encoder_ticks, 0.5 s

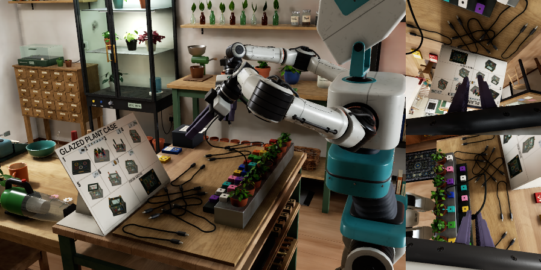R joints 106 27 -92 73 123 -83 -28, 526 -51 241, -6 43 -90, 96 -22 -17, 11. L joints 130 52 -112 120 -106 77 -85, 536 246 277, 67 12 -74, -38 91 -19, 22. Torso joints 397. Base. Camera -57 1386 721, 41 -85 -33, -90 -43 -3
3257,2353,999,2874,3442,1105,1724,11,3528,2639,779,3412,848,2928,1085,22,397,0,0,2048

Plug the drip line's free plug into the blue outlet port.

3128,2481,991,3056,3346,1244,1524,0,3412,2624,781,3014,1054,2928,878,22,398,0,0,2048
